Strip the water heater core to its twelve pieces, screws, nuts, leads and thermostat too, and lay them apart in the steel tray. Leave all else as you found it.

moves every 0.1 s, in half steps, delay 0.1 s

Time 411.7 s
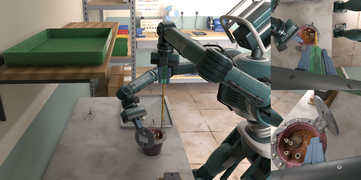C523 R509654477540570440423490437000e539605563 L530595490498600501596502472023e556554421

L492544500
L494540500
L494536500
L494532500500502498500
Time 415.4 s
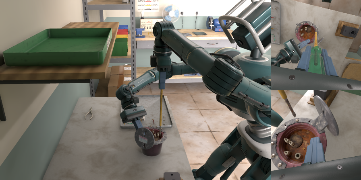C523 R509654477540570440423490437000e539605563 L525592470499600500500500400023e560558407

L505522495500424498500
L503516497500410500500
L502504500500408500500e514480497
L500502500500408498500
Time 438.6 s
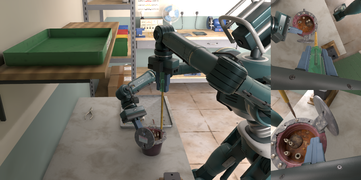C523 R509654477540570440423490437000e539605563 L526595469500600500569500428023e561556405

L496502501500604502500
L498502500500596500500e494510501
L498502500500558500500
L498500500500520500500
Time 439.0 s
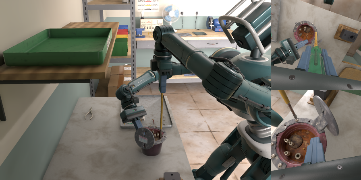C523 R509654477540570440423490437000e539605563 L526595469500600500505500400023e559560405

hold
hold
L500502500500500500500
L499504502
L498504500
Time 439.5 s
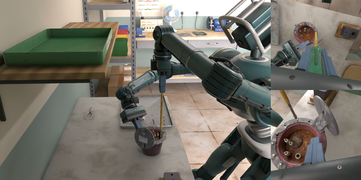C523 R509654477540570440423490437000e539605563 L526595469500600500501500400023e559560405

L498504500
L498508500
L498512500500498500500
L498512500500488500500
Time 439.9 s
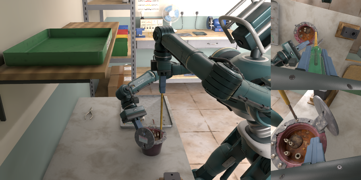C523 R509654477540570440423490437000e539605563 L526596470500600500501500400023e559560405

L498512499500476500500
L498512499500470500500
L498512499500472500500
L498512499500482498500e503496497
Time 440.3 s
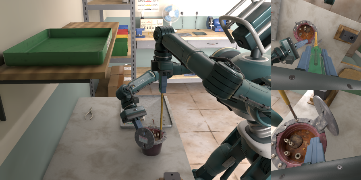C523 R509654477540570440423490437000e539605563 L526596470500600500515500401023e559560405

hold
hold
hold
L498514499500452498500
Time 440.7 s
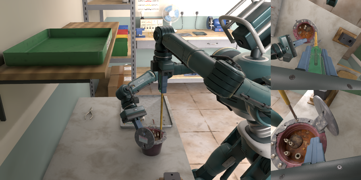C523 R509654477540570440423490437000e539605563 L526596470500600500523500403023e560559405

L500514498500406498500
L500516498500392498500e514482497
L500516500500390498500e515478500
L500516500500388498500e513480501
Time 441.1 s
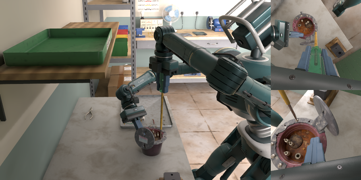C523 R509654477540570440423490437000e539605563 L526596469499600501577501436023e563554405

L498516500500388498500e513480503
L498516500499388496500e513480503
L498516500500388498500e514480505
L500516500500388498500e516478504
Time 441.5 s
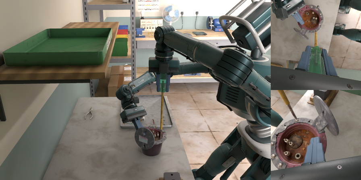C523 R509654477540570440423490437000e539605563 L526595470500600500600500503023e565550406

L500516500500388498500e516476508
L498516500500388498500e515476511
L498516500499388496500e516478513
L498516500499390496500e516476515
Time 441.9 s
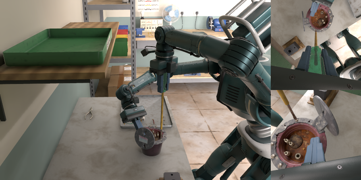C523 R509654477540570440423490437000e539605563 L527595470499600500565500576023e569544408

L499516502500388498500e517476516
L498516500500388498500e517476516
L496516501499396496500e517476518
L498516500500434498500
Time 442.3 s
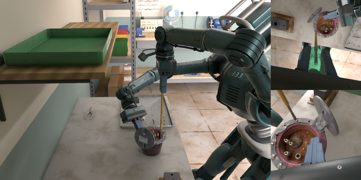C523 R509654477540570440423490437000e539605563 L527595470499600500478499598023e574537412

L498516500500476498500
L498518499
hold
L500516498501504498500
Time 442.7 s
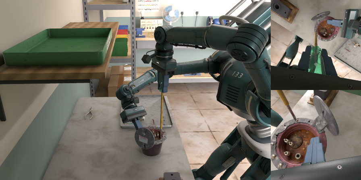C523 R509654477540570440423490437000e539605563 L526595470499600500461500592023e575536413

L500506498501542498500
L500498498500584500500
L500496498500600500500
L500496498502602500500e482524486
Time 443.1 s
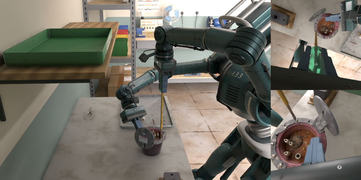C523 R509654477540570440423490437000e539605563 L527595470500600500492500600023e573539411

L498498499502602500500
L498500499500602502500
L498500499500602502500
L500500500502602500500e484522492
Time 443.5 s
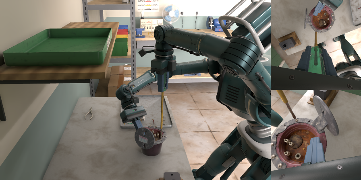C523 R508654477540570440423490437000e539605563 L526595470499600500572500569023e568546407

L498500499502602500500
L498500499500604502500
L498502500500602502500e486522495
L498502500500602500500
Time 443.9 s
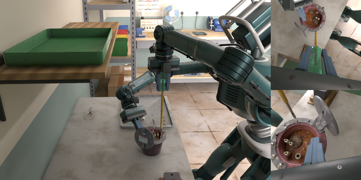C523 R508654477540570440423490437000e539605563 L526594469500600501600500508023e565550406

L498500499500602500500
L498500499500602500500e487520497
L498500500500604500500
L498502500502604500500
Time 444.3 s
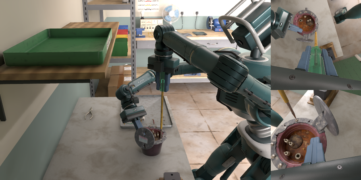C523 R508654477540570440423490437000e539605563 L526594469500600500576500435023e562555405

L498502500502602500500e489520499
L498502500500596502500
L498502500500560502500
L498502500500520500500
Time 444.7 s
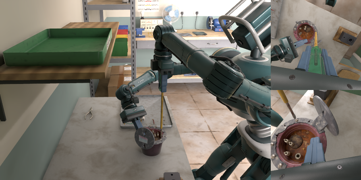C523 R509654477540570440423490437000e539605563 L526595470500600501510501400023e559560405

hold
hold
hold
L498502500
L498504500
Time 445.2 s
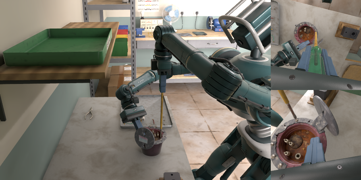C523 R508654477540570440423490437000e539605563 L526595470500600500501500400023e559560405

L498506500
L500508498
L500512498
L498512500500488500500
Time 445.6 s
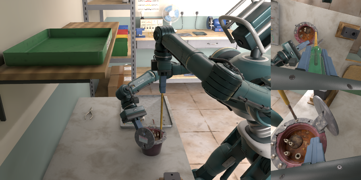C523 R509654477540570440423490437000e539605563 L526595470500600501501501400023e559561405

L496512501500476498500
L498512500500472498500
L498512499500472498500
L498512499500482498500
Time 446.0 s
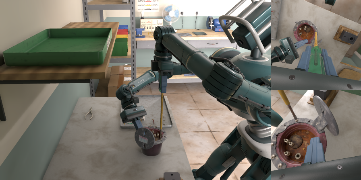C523 R509654477540570440423490437000e539605563 L526595470500600500520501402023e559560405

L498512499500492498500
hold
hold
L500514500500454498500e508490498
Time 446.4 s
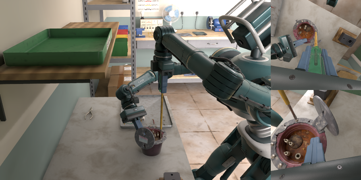C523 R509654477540570440423490437000e539605563 L526595470500600501523501403023e559560405

L500514500500408498500e512480499
L500516500500390498500e512482497
L500516498499388496500e512482499
L500516498499388496500
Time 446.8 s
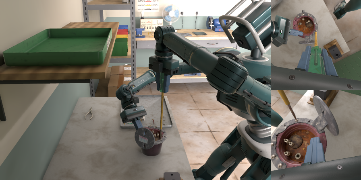C523 R509654477540570440423490437000e539605563 L526595470499600501583501444023e562555405

L500516500499388496500
L500516500499388496500
L500516500499388496500e516476504
L500516502499388496500
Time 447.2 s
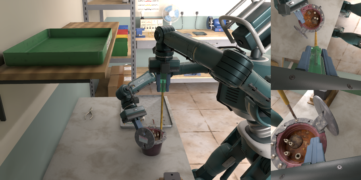C523 R509654477540570440423490437000e539605563 L526595469499600501599501514023e564551405

L500516502499388496500
L500516502499390496500
L498516500499390496500e517474512
L498516500499388496500
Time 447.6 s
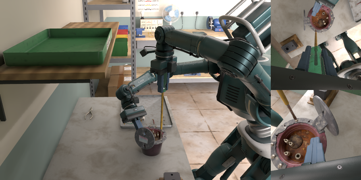C523 R509654477540570440423490437000e539605563 L527595470499600500557500582023e568546407

L499516502499388496500
L499516502499388496500
L498516500500394498500
L498516500500434498500e513484511
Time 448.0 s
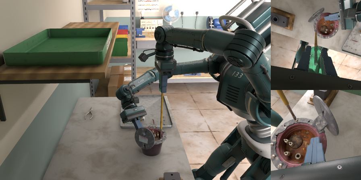C523 R509654477540570440423490437000e539605563 L527595470499600500478500598023e572539411

Le505494505
L498516500501494498500
hold
L500516500501506498500
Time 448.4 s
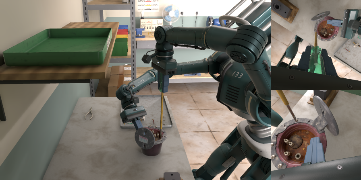C523 R509654477540570440423490437000e539605563 L526595470499600500460500592023e574537412

L500506500500544498500
L500498498501582498500
L500496498502600500500e482524484
L500496498502604501500
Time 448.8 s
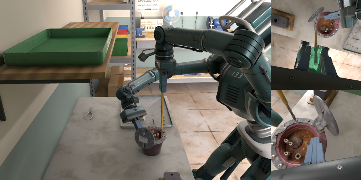C523 R508654477540570440423490437000e539606563 L527595470500600500501500600023e572540411

L500498500500602502500
L498500499500602500500e483524490
L498500499500602500500
L498500499502602500500
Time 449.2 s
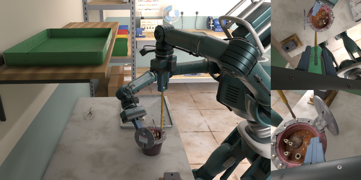C523 R508654477540570440423490437000e539605563 L527594470500600500572500569023e568545408

L498500499502602500500e485522491
L498500499502602501500
L500500500500604502500
L498502499500604500500
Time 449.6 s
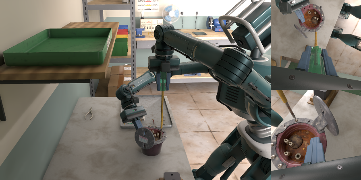C523 R509654477540570440423490437000e539605563 L527594470500600501599500488023e564552405

L496502499500602500500e487520499
L498500500500602500500
L498500500500602502500
L498502500502602500500e487520499
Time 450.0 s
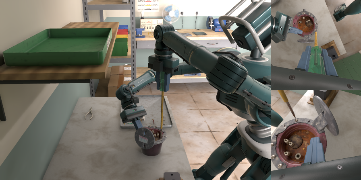C523 R508654477540570440423490437000e539606563 L526594470500600500562500422023e561557405

L498502500502604500500
L498502500500596502500e494510500
L498502500500560500500
hold
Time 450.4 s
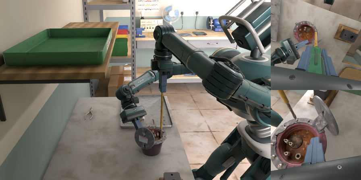C523 R509654477540570440423490437000e539605563 L526595470500600500502500400023e559560405

hold
L498500500500500500500
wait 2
L498502500
L498504500
L498504500
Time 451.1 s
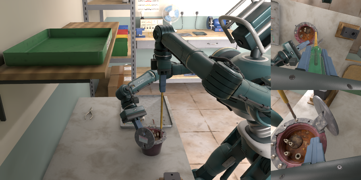C523 R508654477540570440423490437000e539605563 L526595470500600500501500400023e559560405

L498506500
L498508500
L498512500500498500500
L498512499500488500500
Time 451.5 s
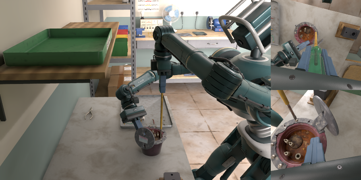C523 R509654477540570440423490437000e539605563 L526595470500600500501500400023e559560405

L498512499500476500500
L498512499500472500500
L498512500500472500500e506494499
L498512499500482498500e504494499
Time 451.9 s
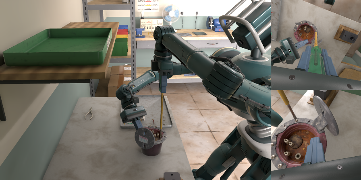C523 R509654477540570440423490437000e539605563 L526595470500600500515501401023e559560405

L496512499500492498500
hold
hold
L500514498500454498500
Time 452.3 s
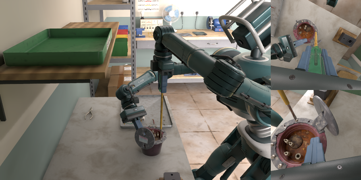C523 R509654477540570440423490437000e539605563 L526595470500600500523500403023e560558405

L500514498500408498500
L500516500500390498500
L500516500500388498500e515478500
L500516500499388496500e515476502
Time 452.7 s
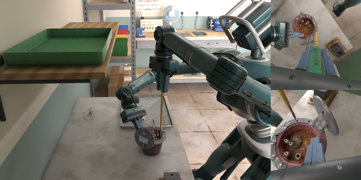C523 R509654477540570440423490437000e539605563 L526595470499600501570501428023e562556405

L498516500499388496500e513480503
L498516500499388496500e514480505
L500516500500388498500e516480504
L500516500500388498500e516478504
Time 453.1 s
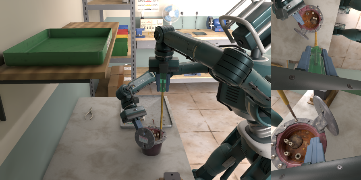C523 R509654477540570440423490437000e539605563 L526595470499600500600501503023e565550406

L498516500499388496500e515478509
L498516500499388496500e515478511
L498516500500388498500e515476511
L498516500500388498500e516476513
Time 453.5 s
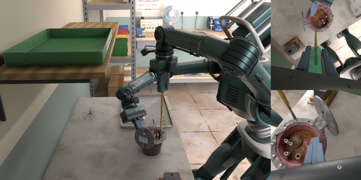C523 R509654477540570440423490437000e539605563 L527595470499600500557500582023e570543409

L498516500500388498500e517476516
L496516501500388498500e519476518
L496516501500396498500e517476518
L498516500501434498500e509486512
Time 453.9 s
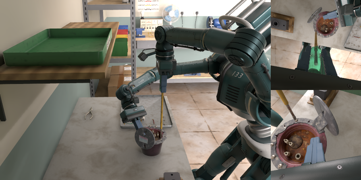C523 R509654477540570440423490437000e539605563 L527595470499600500478500598023e575537413

hold
hold
hold
L498506500501542498500
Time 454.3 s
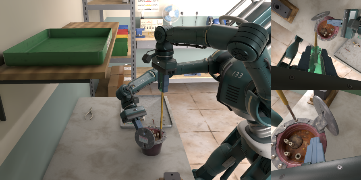C523 R509654477540570440423490437000e539605563 L527595470499600500461500592023e575536413

L498498499502586500500
L498496499502602500500
L500496498502604500500e482524486
L500498498500602500500
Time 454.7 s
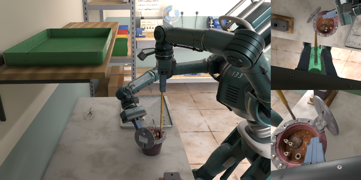C523 R509654477540570440423490437000e539605563 L526594470500600501521499598023e571541410

L500500498500602502500
L498500499500602502500
L498500499502602500500e484522492
L498500499502602500500
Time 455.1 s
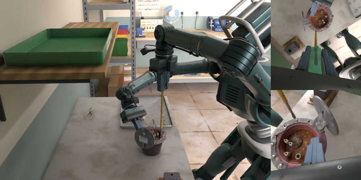C523 R508654477540570440423490437000e539605563 L526594470500600500584500554023e567547407

L500500498500602500500
L500502500500604502500
L498502500500604502500e486520495
L498500499500602500500
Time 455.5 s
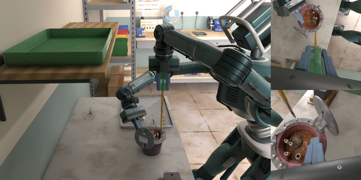C523 R508654477540570440423490437000e539605563 L527594470500600500599500488023e564552406

L498500500500602500500
L496502501502602500500e487522499
L498502500502602500500
L498500499500604500500
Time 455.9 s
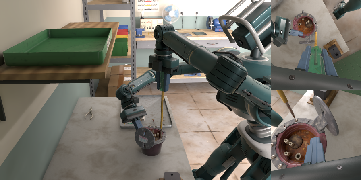C523 R508654477540570440423490437000e539605563 L526594470500600501562500422023e561556405

L498502500500596502500e490518500
L498502500500558500500
L498500500500520500500
L498500500500504500500
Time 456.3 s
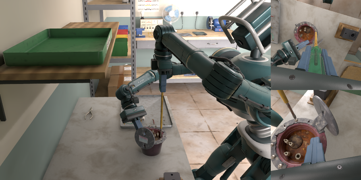C523 R509654477540570440423490437000e539606563 L526594470500600500502500400023e559560405

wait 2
L498502500
hold
L499504502
L500506500
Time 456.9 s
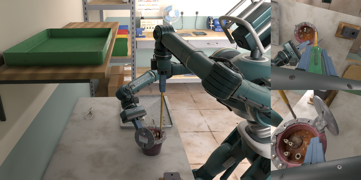C523 R508654477540570440423490437000e539606563 L526595470500600500501500400023e559560405

L500510500
L498512500500498500500
L498512500500488500500
L496512499500476498500
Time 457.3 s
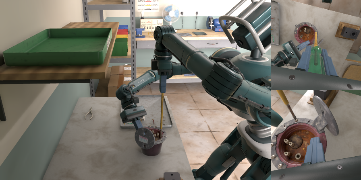C523 R509654477540570440423490437000e539606563 L526595470500600500501500400023e559560405

L496512499500470498500
L498512500500472500500
L498512500500482500500
L498512499
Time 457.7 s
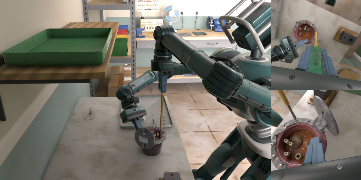C523 R509654477540570440423490437000e539606563 L526595470500600500520500402023e559559405

hold
hold
L498514499500452498500
L498514499500406498500e510482498
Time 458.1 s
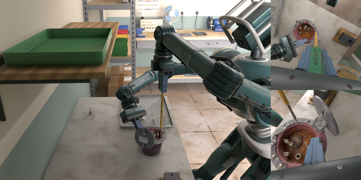C523 R509654477540570440423490437000e539606563 L526595470499600500527501404023e559559405

L498514499500390498500e514478499
L498516500500390498500e513480501
L498516500499388496500e513480501
L498516500499388496500e513480501
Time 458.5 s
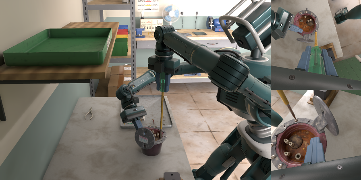C523 R509654477540570440423490437000e539605563 L526595470499600500593501463023e563553405

L500516500500388498500e513482503
L500516500500388498500e515480502
L498516500499388496500e514478507
L498516500499388496500e515478509
